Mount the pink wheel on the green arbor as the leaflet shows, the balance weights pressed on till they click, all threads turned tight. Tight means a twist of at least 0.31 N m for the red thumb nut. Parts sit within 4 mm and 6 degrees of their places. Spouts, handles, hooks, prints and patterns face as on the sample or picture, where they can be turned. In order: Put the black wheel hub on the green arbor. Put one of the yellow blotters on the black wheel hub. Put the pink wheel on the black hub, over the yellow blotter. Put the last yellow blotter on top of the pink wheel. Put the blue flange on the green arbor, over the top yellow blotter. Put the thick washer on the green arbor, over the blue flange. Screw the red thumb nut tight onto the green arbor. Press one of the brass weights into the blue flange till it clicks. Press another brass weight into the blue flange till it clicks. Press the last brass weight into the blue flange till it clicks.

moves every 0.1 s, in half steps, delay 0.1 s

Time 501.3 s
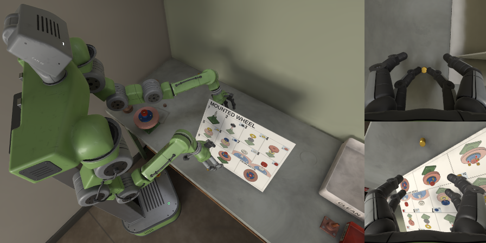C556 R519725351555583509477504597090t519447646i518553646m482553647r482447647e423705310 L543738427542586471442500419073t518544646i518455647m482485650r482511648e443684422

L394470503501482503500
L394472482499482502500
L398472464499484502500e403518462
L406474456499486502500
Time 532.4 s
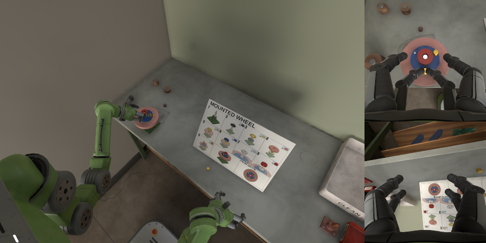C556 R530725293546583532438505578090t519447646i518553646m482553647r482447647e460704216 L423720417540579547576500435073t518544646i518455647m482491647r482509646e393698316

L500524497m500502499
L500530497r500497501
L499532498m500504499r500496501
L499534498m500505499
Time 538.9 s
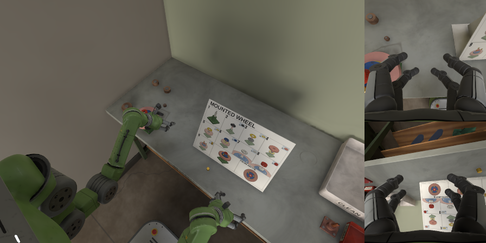C556 R530725293546583532438505578090t519447646i518553646m482553647r482447647e460704216 L462719398542579545572500431073t518544646i518455647m482479647r482521647e402699308

L582520439499506498500
L580522436499508498500
L577522433502508499500
L574522427502506499500
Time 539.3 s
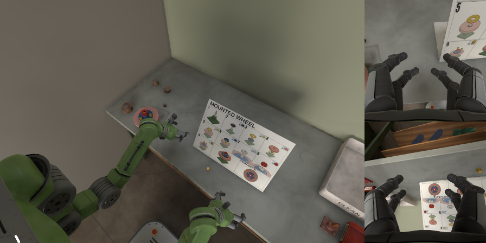C556 R530725293546583532438505578090t519447646i518553646m482553647r482447647e460704216 L480724386544579542569500428073t518544646i518455647m482479647r482521647e405700304

L570522425499506498500
L568522422499506498500
L566522421
L563522424499504498500
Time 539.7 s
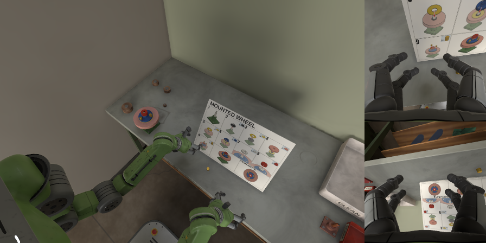C556 R530725293546583532438505578090t519447646i518553646m482553647r482447647e460704216 L495729370546579541566500425073t518544646i518455647m482479647r482521647e407702301

L559520428499504498500
L551520437500504500500
L545520445502504499500
L533522458
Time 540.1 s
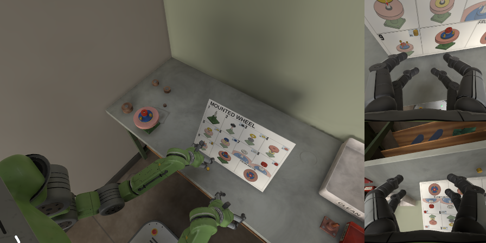C556 R530725293546583532438505578090t519447646i518553646m482553647r482447647e460704216 L509734355547579540564500424073t518544646i518455647m482479647r482521647e411702298

L522524470499502498500
L510522484
L502518493
L497510500
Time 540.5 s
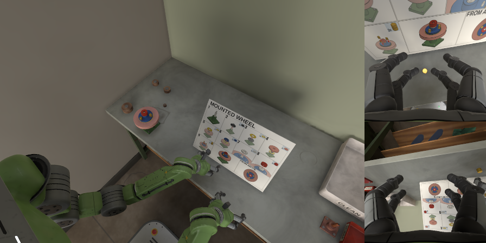C556 R530725293546583532438504578090t519447646i518553646m482553647r482447647e460704216 L514739348548579539563500423073t518544646i518455647m482479647r482521647e413703297

hold
hold
hold
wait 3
L497498500
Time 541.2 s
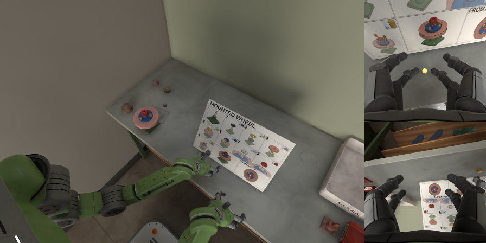C556 R530725293546583532438504578090t519447646i518553646m482553647r482447647e460704216 L514740348548579539563500423073t518544646i518455647m482479647r482521647e413703297

hold
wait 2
Re497490497 L498510501e497490500
L498522501e497494500
L497528500e497502500
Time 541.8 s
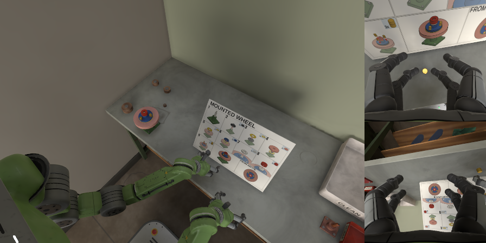C556 R530725293546583532438504578090t519447646i518553646m482553647r482447647e460703215 L514742348548579539563500423073t518544646i518455647m482479647r482521647e412702297

L497528500e497508500
L497522500e497506500
L497514500e499506498
hold
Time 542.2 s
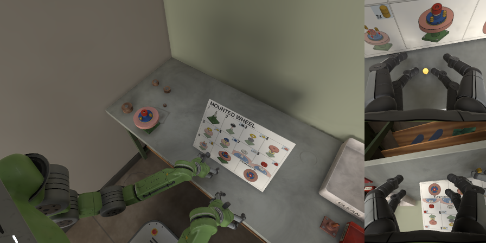C556 R530725293546583532438504578090t519447646i518553646m482553647r482447647e460703215 L514747348548579539563500423073t518544646i518455647m482479647r482521647e412703297

L499500498
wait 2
Lm500508500r500491500
Lm500511500r500489500
Lm500511500r500489500
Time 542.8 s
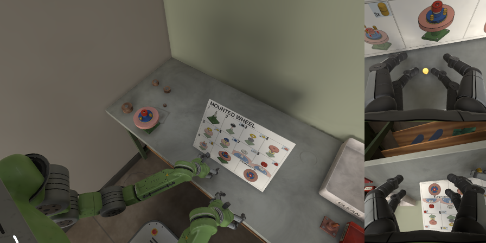C556 R530725293546583532438504578090t519447646i518553646m482553647r482447647e460703215 L514748348548579539563500423073t518544646i518455647m482480647r482519647e412704297

Lm500508500
Lm500512498r500489498
Lm500515496r500485496
Lr500484495
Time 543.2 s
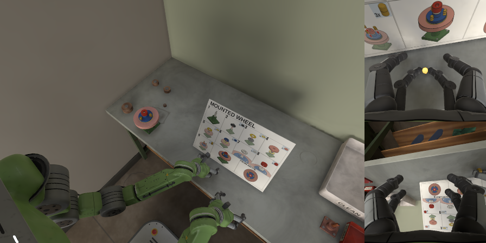C556 R530725293546583532438504578090t519447646i518553646m482553647r482447647e460703215 L514748348548579539563500423073t518544646i518455647m482487649r482513648e412704297

hold
hold
L493480504
L483458514498496501500
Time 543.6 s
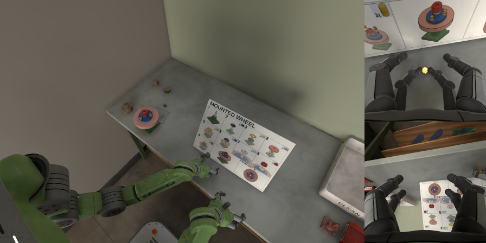C556 R530725293546583532438504578090t519447646i518553646m482553647r482447647e460703215 L514748348548579539563500423073t518544646i518455647m482487649r482513649e412704297

L464446534497490503500
L443448553495484504500
L432454565494480502500
L426460570494476502500
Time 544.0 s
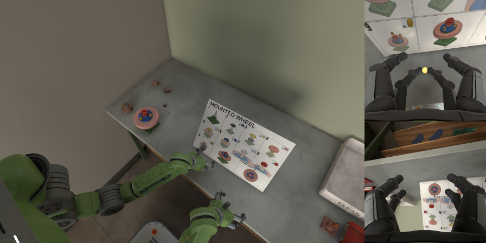C556 R530725293546583532438504578090t519447646i518553646m482553647r482447647e460703215 L507738355544580540568499427073t518544646i518455647m482487650r482512649e410701298

L424466574495474504500
L426468573494472505500
L424470571494468505500
L424468571497466505500
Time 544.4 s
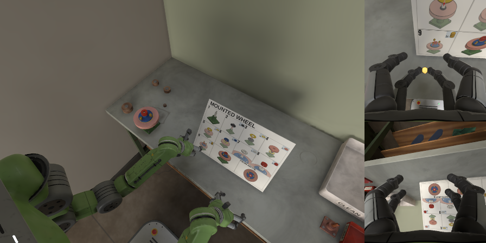C556 R530725293546583532438504578090t519447646i518553646m482553647r482447647e460703215 L491731371535583543580498441073t518544646i518455647m482487650r482512649e408698301

L423468570498464504500
L424468569498462504500
L426470567498462504500
L427470566501462504500
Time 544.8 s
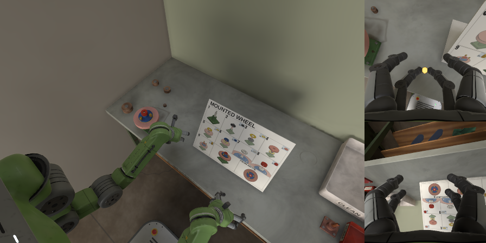C556 R530725293546583532438504578090t519447646i518553646m482553647r482447647e460703215 L474725386520585548593499463073t518544646i518455647m482487650r482512649e408695305

L427470566503462503500
L425468566505462503500
L423468567507462502500
L422468565507464502500
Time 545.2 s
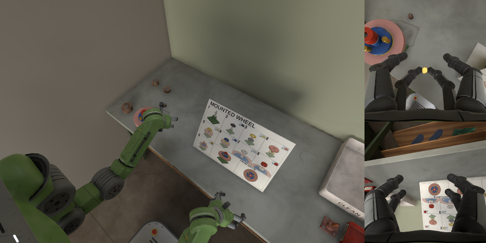C556 R530725293546583532438505578090t519447646i518553646m482553647r482447647e460703215 L458718401504585552600501491073t518544646i518455647m482487650r482512649e410691312

L420470567507468502500
L422472568508472501500
L423478567508474501500
L426484564508478501500
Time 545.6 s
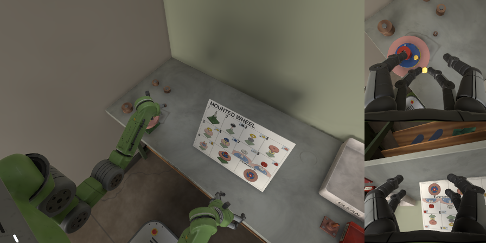C556 R530725293546583532438505578090t519447646i518553646m482553647r482447647e460703215 L441712416491583556599501515073t518544646i518455647m482487650r482512649e410688319

L432496556508482501500
L443510547507484502500
L461524531506488500500
L479532516504492499500
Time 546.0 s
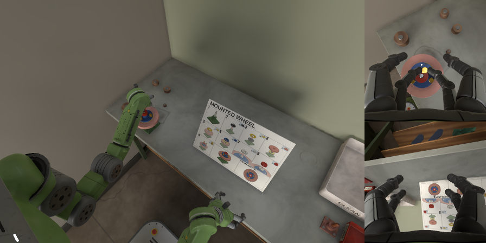C556 R530725293546583532438505578090t519447646i518553646m482553647r482447647e460703215 L426711429482580558596501529073t518544646i518455647m482487650r482512649e408686326

L491528505
L499518498
L500510497
L500504497
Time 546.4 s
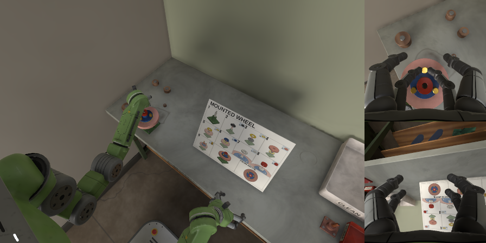C556 R530725293546583532438505578090t519447646i518553646m482553647r482447647e459703215 L423717432480579558594500533073t518544646i518455647m482487650r482512649e407688326

hold
L502500499
hold
L500498497
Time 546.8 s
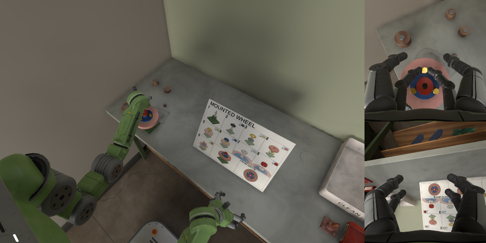C556 R530725293546583532438505578090t519447646i518553646m482553647r482447647e460703215 L423718432480579558594500533073t518544646i518455647m482487650r482512649e407689326

hold
L499502496
L500506494
L502510496
L500512497
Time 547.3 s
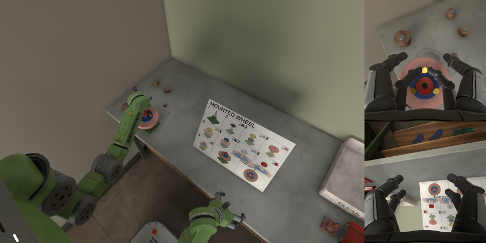C556 R530725293546583532438505578090t519447646i518553646m482553647r482447647e460703215 L423719431480579558594500533073t518544646i518455647m482487650r482512649e407689326

L499512498
L499508498
hold
hold
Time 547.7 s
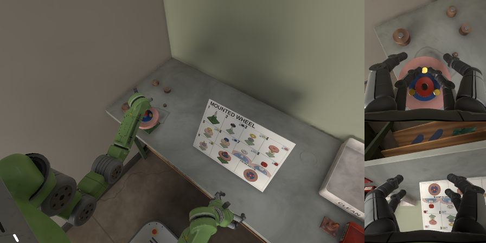C556 R530725293546583532438505578090t519447646i518553646m482553647r482447647e460703215 L423722431480579558594500533073t518544646i518455647m482487650r482512649e407690326

hold
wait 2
L500498497
hold
L499498496
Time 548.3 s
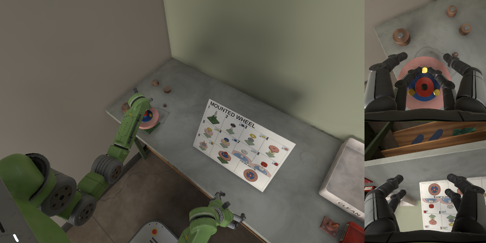C556 R530725293546583532438505578090t519447646i518553646m482553647r482447647e460703215 L423722431480579558594500533073t518544646i518455647m482487650r482512649e407690325

hold
L500498497
Lm500494500r500507500
Lm500489500r500511500
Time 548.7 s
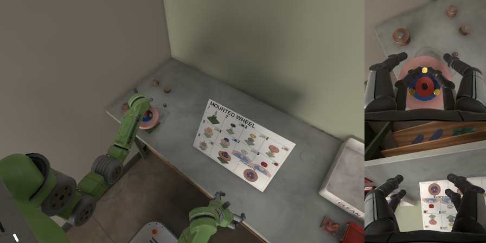C556 R530725293546583532438505578090t519447646i518553646m482553647r482447647e460703215 L423722431480579558594500533073t518544646i518455647m482487650r482512649e407690325

Lm500488500r500510499
Lm500492499r500508499
Lm500500498r500502499
Lm500503498r500499499
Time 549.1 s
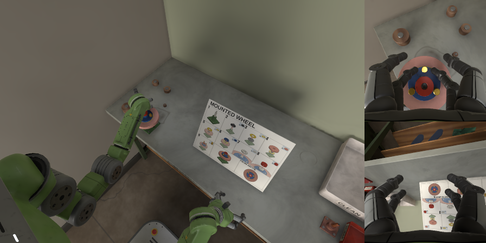C556 R530725293546583532438505578090t519447646i518553646m482553647r482447647e460703215 L424722431480579558594500533073t518544646i518455647m482476649r482522648e407690325

Lr500498499
hold
Lm500501499
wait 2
L497496500
L497492503
L497488503
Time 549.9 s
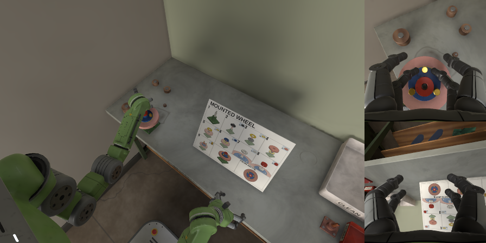C556 R530725293546583532438505578090t519447646i518553646m482553647r482447647e460703215 L423721431480579558594500533073t518544646i518455647m482479647r482521647e407690325

L499488498
hold
hold
hold
L499498498m500510501r500489500
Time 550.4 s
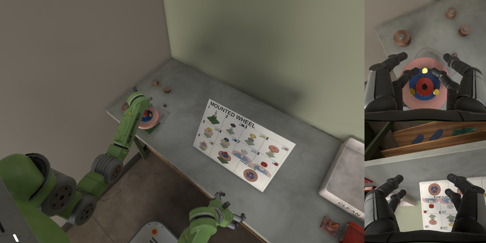C556 R530725293546583532438505578090t519447646i518553646m482553647r482447647e460703215 L423720432480579558594500533073t518544646i518455647m482479647r482521647e407689326

hold
Lm500511499r500489499
Lm500507499
hold
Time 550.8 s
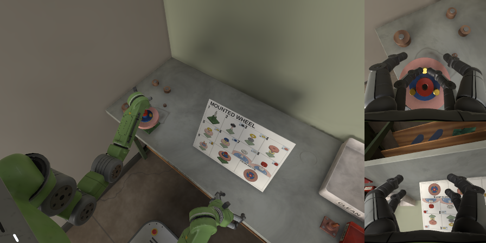C556 R530725293546583532438505578090t519447646i518553646m482553647r482447647e460703215 L423720432480579558594500533073t518544646i518455647m482489647r482510647e407689326

hold
Lr500499500
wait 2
L500504497
L500508497
L500516497
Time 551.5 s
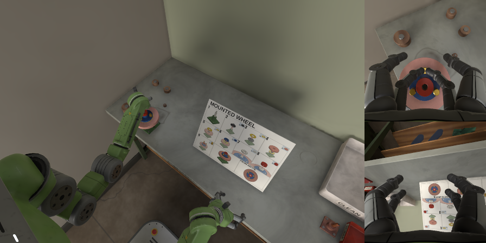C556 R530725293546583532438505578090t519447646i518553646m482553647r482447647e460703215 L423720432480579558594499533073t518544646i518455647m482492647r482508646e407689326

L499522498r500499500
L499526498m500502499r500498500
L499530498498500501500m500503499
L499534498m500504499r500497500
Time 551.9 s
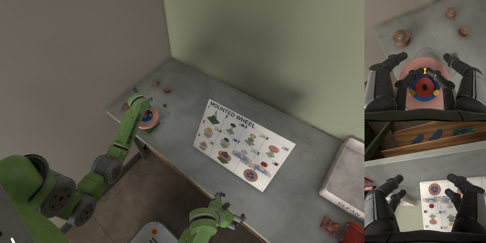C556 R530725293546583532438504578090t519447646i518553646m482553647r482447647e460703215 L423721432480578559594499533073t518544646i518455647m482491646r482509646e407690326

L500536500m500505500
hold
L499532498
L499522498
L499514498
